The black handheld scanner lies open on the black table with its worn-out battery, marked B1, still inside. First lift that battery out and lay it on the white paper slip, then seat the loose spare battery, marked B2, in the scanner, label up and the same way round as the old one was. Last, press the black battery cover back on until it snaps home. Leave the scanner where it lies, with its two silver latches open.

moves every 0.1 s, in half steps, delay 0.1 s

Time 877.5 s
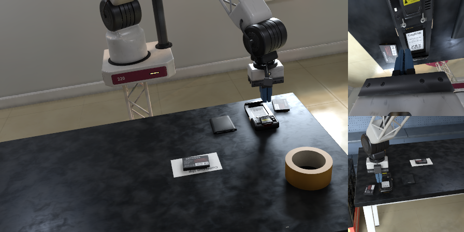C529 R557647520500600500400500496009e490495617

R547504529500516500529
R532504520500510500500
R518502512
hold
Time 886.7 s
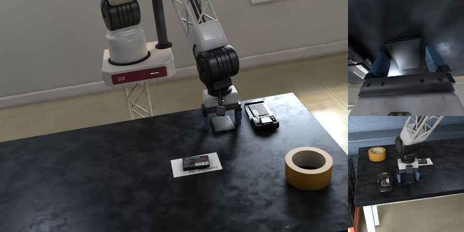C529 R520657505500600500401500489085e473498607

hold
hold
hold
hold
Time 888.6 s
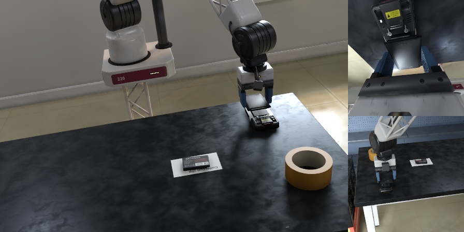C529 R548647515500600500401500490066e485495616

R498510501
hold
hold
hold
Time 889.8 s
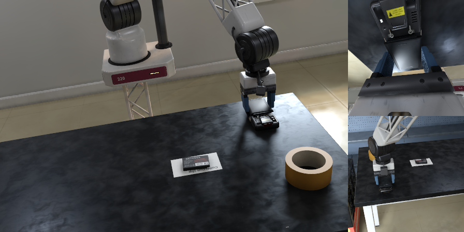C529 R549651516500600500400500491066e487497615

R500508500
R500508500
R500506500
hold
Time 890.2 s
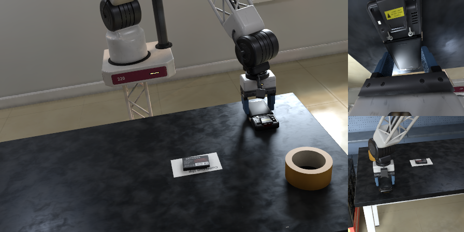C529 R549653516500600500400500491066e487498614

hold
R500506500
R500510500
R500512500
R500514500
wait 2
R500508500
R500500500
R500496500
R500492500
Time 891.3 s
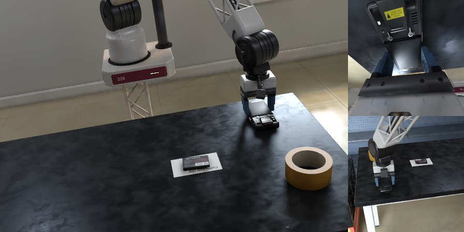C529 R549654516500600500400500491066e487498614

R500492500
hold
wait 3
R500502500
R500506500500500500519
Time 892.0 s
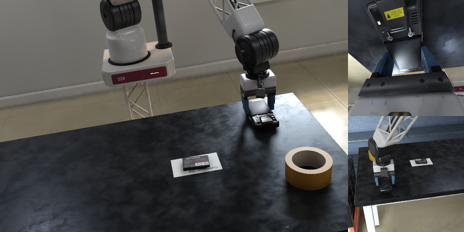C529 R549653516500600500400500491066e487498614

hold
hold
hold
R500500500
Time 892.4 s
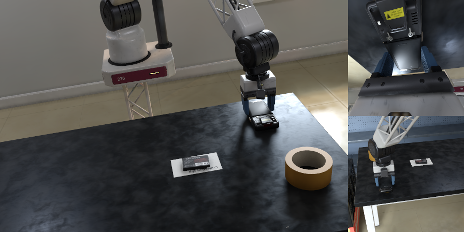C529 R549654516500600500400500491066e487498614

hold
R500500500
R500488500
R500472500500500500509
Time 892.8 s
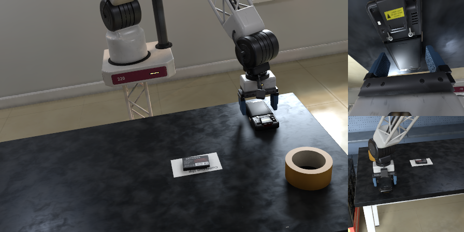C529 R549653516500600500400500491085e487498614

R498450501
R495434508
R491420515
R486418523
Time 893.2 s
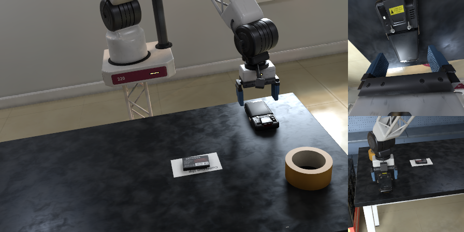C529 R549643517500600500400500491094e484493618

R482422528
R481436529
R485456521
R491474515
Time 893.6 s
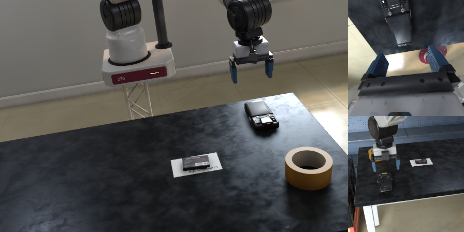C529 R545627522500600500400500491094e478483628

R494488509
hold
R500500500
hold
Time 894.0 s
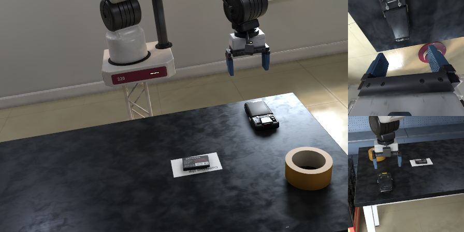C529 R544624524500600500400500491094e476480631

hold
hold
hold
hold
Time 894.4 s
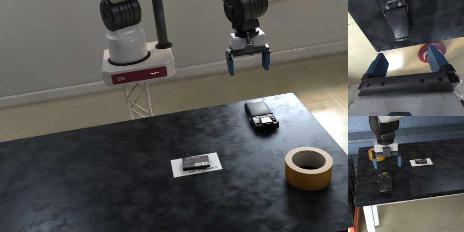C529 R544623524500600500400500491094e476480631

hold
hold
hold
hold
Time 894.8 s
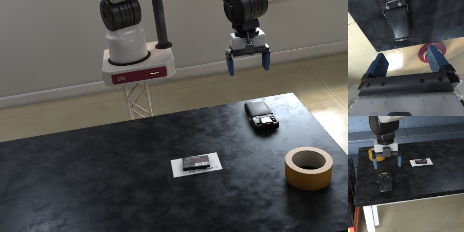C529 R544623524500600500400500491094e476480631

done
